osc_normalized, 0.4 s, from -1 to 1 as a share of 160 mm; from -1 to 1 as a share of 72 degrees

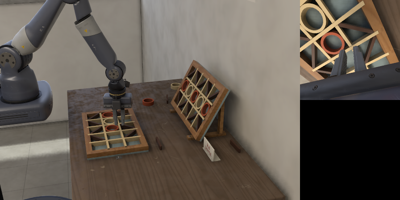R 442 -130 64, 1 1 -100, 96 -29 1, 17. Base. Camera 283 -1470 755, 19 89 -41, 98 -22 -2

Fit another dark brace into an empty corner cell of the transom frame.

[0.448, -0.405, 0.023, -0.004, 0.005, 0.135, 0.69, 0.000, 0.000, 0.000]
